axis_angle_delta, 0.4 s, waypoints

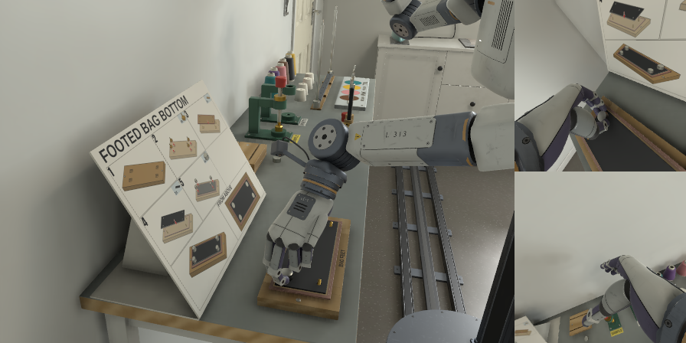R 544 -362 459, 49 66 -57, 75 -65 -11, 96, tips 15 -12 123, 21 106 124, 4 106 125, -13 107 122, -28 104 102. L 558 420 41, 0 0 -100, -58 -81 0, 15, tips 16 -33 124, 23 -62 125, 7 -63 125, -10 -40 59, -21 -40 54. Base. Camera 576 1036 515, 5 -90 -43, -100 -6 2

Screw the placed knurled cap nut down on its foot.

right position: 0.0 0.1 0.0; rotation: -0.70 -0.03 0.72 0.1
left position: 0.0 0.1 0.1; rotation: -0.01 0.00 -1.00 46.7; gripper: 0.0; thumb: 0.0 -1.3 -0.4; index: -0.1 0.5 -0.1; middle: 0.0 0.7 -0.3; ring: 0.0 -0.1 -0.3; little: 0.0 -0.1 -0.2
base: 0.0 0.0 0.0
